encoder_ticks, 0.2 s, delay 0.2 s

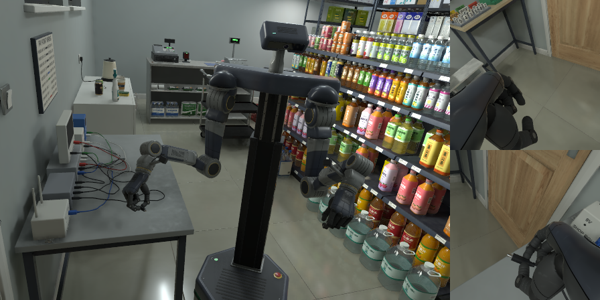R joints 20 15 19 96 22 -77 -6, 485 -374 73, 16 33 -93, 90 -43 0, 0, tips 18 35 106, 19 56 108, 6 45 63, -10 43 56, -22 42 50. L joints 32 16 -1 113 34 -100 -9, 440 269 156, 1 -34 -94, -100 0 -1, 10, tips 18 -29 106, 18 -65 108, 6 -44 74, -10 -40 66, -21 -39 60. Torso joints 614. Base. Camera 1418 114 752, -91 -19 -37, -24 96 10
2280,2216,2267,3142,2294,1167,1974,0,18,35,106,19,56,108,6,45,63,-10,43,56,-22,42,50,2408,2230,2033,3333,2432,914,1948,10,18,-29,106,18,-65,108,6,-44,74,-10,-40,66,-21,-39,60,614,0,0,2048

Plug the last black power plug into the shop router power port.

2279,2214,2267,3146,2294,1166,1975,0,19,43,102,20,48,104,6,45,63,-10,43,56,-21,41,51,2410,2229,2034,3335,2434,913,1947,10,18,-29,106,18,-65,108,6,-44,74,-10,-40,66,-21,-39,60,614,36,-79,2180
